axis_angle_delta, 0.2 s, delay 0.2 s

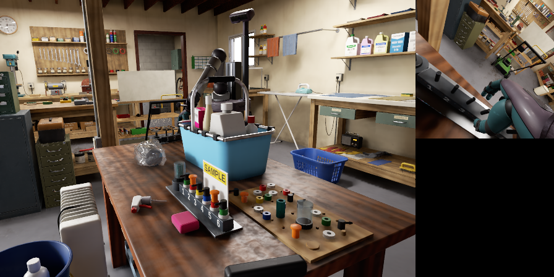R 503 12 82, 0 0 -100, -23 -97 0, 52, tips 15 13 124, 24 81 125, 6 80 126, -10 40 66, -21 39 59. Base. Camera 1846 1335 435, -75 -62 -22, -63 77 -3

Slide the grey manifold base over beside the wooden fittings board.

position: 10.2 -3.1 0.0; rotation: 0.12 -0.10 -0.99 2.0; gripper: 5.2; thumb: 0.0 0.0 0.0; index: 0.0 0.0 0.0; middle: -0.1 0.0 0.0; ring: 0.0 0.0 0.0; little: 0.0 0.1 0.0
base: 0.0 0.0 0.0
